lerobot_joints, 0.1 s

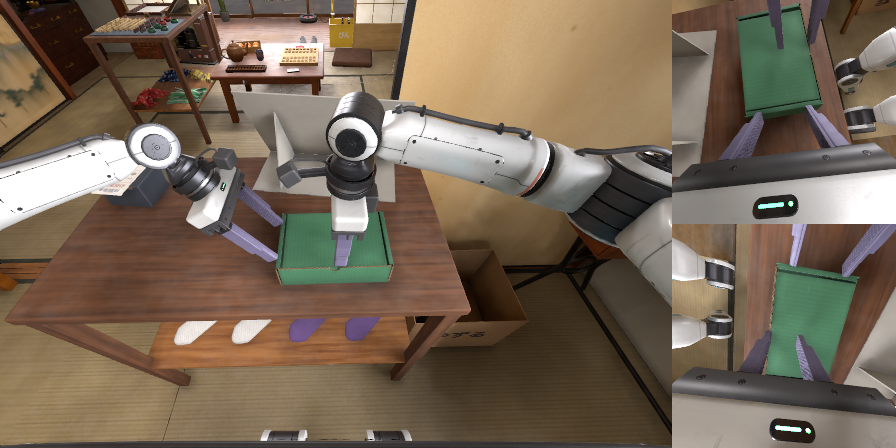R joints 78 16 -80 95 78 -93 -15, 442 -7 853, 4 6 -100, 100 3 4, 47. L joints 72 50 -81 96 101 -65 131, 482 133 833, 2 -51 -86, -100 -1 -1, 79. Torso joints 311. Base. Head 0 50. Camera 146 1 1276, 64 0 -77, 0 -100 0
{"right_j1.pos": 78.2, "right_j2.pos": 16.4, "right_j3.pos": -80.4, "right_j4.pos": 95.0, "right_j5.pos": 78.1, "right_j6.pos": -93.2, "right_j7.pos": -14.8, "right_grip.pos": 36, "left_j1.pos": 72.5, "left_j2.pos": 49.8, "left_j3.pos": -80.5, "left_j4.pos": 96.4, "left_j5.pos": 100.6, "left_j6.pos": -65.4, "left_j7.pos": 130.7, "left_grip.pos": 62, "t1.pos": 311.0, "forward.pos": 0.0, "left.pos": 0.0, "turn_left.pos": 0.0, "pan.pos": 0.0, "tilt.pos": 50.0}

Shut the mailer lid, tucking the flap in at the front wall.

{"right_j1.pos": 79.1, "right_j2.pos": 23.6, "right_j3.pos": -75.7, "right_j4.pos": 93.6, "right_j5.pos": 83.0, "right_j6.pos": -90.3, "right_j7.pos": -23.5, "right_grip.pos": 7, "left_j1.pos": 73.4, "left_j2.pos": 49.6, "left_j3.pos": -80.2, "left_j4.pos": 96.4, "left_j5.pos": 100.9, "left_j6.pos": -66.7, "left_j7.pos": 132.6, "left_grip.pos": 62, "t1.pos": 311.5, "forward.pos": 0.0, "left.pos": -0.1, "turn_left.pos": 0.0, "pan.pos": -0.2, "tilt.pos": 49.9}
